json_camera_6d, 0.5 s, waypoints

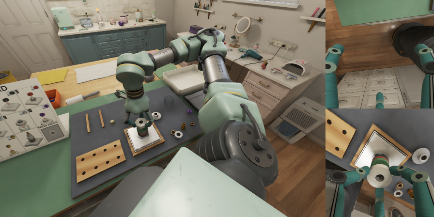R -93 56 528, 0 71 71, 84 -38 38, 43, tips 0 -29 146, 25 14 146, -26 15 146. L -490 303 106, 0 71 71, 63 -55 55, 142, tips 0 82 147, 71 -41 147, -71 -41 147. Base. Head -51 45. Camera 551, 0 -71 -71
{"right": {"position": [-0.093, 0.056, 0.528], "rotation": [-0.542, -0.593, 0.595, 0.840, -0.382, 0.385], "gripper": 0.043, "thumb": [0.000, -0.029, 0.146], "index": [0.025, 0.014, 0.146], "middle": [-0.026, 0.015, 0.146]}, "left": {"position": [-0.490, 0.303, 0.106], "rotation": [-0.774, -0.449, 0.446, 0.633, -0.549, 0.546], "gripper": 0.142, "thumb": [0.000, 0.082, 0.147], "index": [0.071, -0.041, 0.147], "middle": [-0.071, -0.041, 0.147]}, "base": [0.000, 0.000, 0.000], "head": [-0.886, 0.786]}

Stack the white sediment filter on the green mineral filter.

{"right": {"position": [-0.093, 0.058, 0.531], "rotation": [-0.542, -0.593, 0.596, 0.840, -0.381, 0.385], "gripper": 0.028, "thumb": [0.000, -0.019, 0.143], "index": [0.013, 0.006, 0.141], "middle": [-0.014, 0.008, 0.142]}, "left": {"position": [-0.490, 0.303, 0.106], "rotation": [-0.774, -0.449, 0.447, 0.633, -0.549, 0.546], "gripper": 0.142, "thumb": [0.000, 0.082, 0.147], "index": [0.071, -0.041, 0.147], "middle": [-0.071, -0.041, 0.147]}, "base": [0.000, 0.000, 0.000], "head": [-0.885, 0.786]}
